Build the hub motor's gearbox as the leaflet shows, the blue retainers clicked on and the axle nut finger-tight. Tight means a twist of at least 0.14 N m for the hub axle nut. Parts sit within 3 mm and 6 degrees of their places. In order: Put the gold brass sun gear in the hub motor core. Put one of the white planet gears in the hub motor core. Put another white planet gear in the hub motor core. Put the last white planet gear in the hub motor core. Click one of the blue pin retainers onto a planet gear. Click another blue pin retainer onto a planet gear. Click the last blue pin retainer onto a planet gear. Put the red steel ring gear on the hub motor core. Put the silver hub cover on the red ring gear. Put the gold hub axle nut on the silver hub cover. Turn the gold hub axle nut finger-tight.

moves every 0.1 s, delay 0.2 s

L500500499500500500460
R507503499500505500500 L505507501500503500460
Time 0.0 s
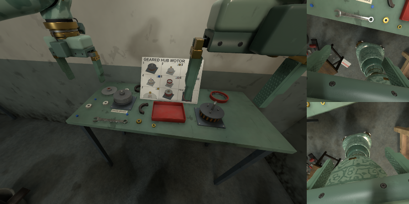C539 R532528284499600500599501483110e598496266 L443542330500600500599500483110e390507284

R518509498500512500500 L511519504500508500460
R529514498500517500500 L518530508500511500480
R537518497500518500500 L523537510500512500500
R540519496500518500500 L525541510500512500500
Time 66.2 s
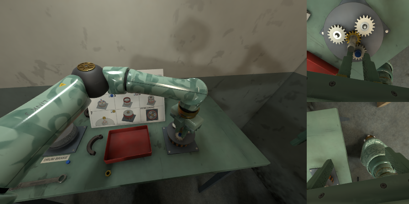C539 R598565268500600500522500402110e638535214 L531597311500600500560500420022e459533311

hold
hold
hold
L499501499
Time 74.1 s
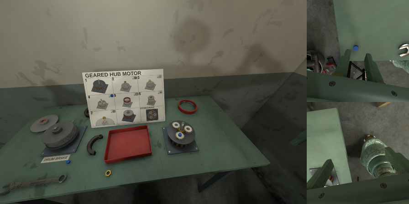C539 R598565268500600500522500402110e638535214 L335609268500600500599500488030e372564206

hold
hold
L500513500
L500524500
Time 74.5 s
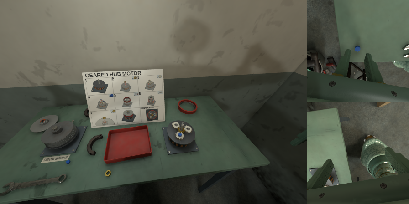C539 R598565268500600500522500402110e638535214 L335610268500600500599500488030e372564206

L499523499e505516502
L500514499
L500506500
L500501500
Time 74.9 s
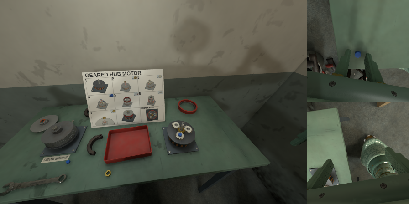C539 R598564268500600500522500402110e638535214 L335618268500600500599500488030e374569206

hold
hold
L500500500500500500470
hold
hold
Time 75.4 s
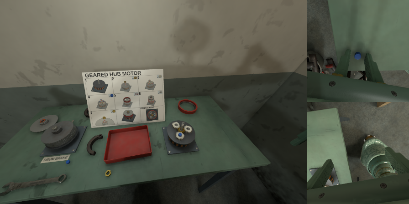C539 R598565268500600500522500402110e638535214 L335619268500600500599500488025e373569207

hold
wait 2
L500487500
L503473500
L513463504500501500500e495479495
